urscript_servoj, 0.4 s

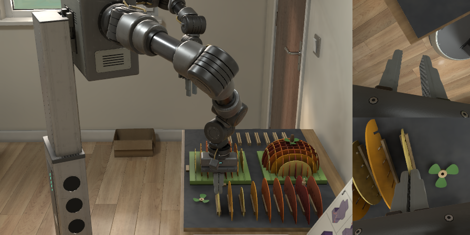R joints 73 76 -124 117 -45 -24 56, 278 -474 79, 0 0 -100, -91 41 0, 1. L joints 89 15 -112 107 -69 -7 114, 454 115 185, 0 0 -100, -92 -40 0, 26. Torso joints 888. Base. Camera -353 -1663 888, 35 85 -39, 92 -39 -2
servoj([1.2739, 1.3217, -2.1567, 2.0382, -0.7802, -0.4211, 0.9830]) # right
rq_move(252) # right
servoj([1.5567, 0.2646, -1.9506, 1.8592, -1.2063, -0.1205, 1.9844]) # left
rq_move(194) # left
set_torso([0.888])
set_base([0.000, 0.000, 0.0000])

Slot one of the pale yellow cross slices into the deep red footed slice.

servoj([1.3662, 1.3800, -2.1099, 2.1358, -0.9348, -0.4042, 1.0354]) # right
rq_move(254) # right
servoj([1.5567, 0.2657, -1.9507, 1.8610, -1.2062, -0.1215, 1.9850]) # left
set_base([0.000, 0.000, -0.0001])
